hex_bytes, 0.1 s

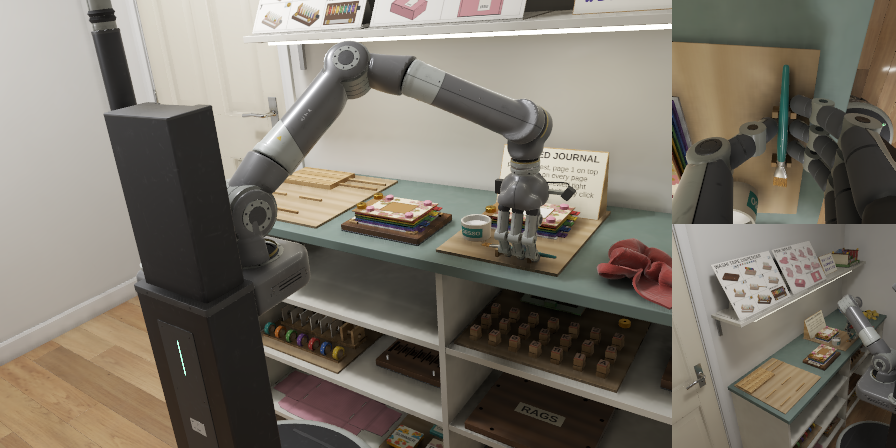R 357 576 1193, 0 100 0, -62 1 -78, 13, tips 0 -19 175, 30 15 178, 0 17 178, -30 15 178. Base. Camera 1435, -4 37 93, 99 11 0

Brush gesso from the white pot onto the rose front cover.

800800800800800800F7180080E8008007ED8008008008008007ED800800800800
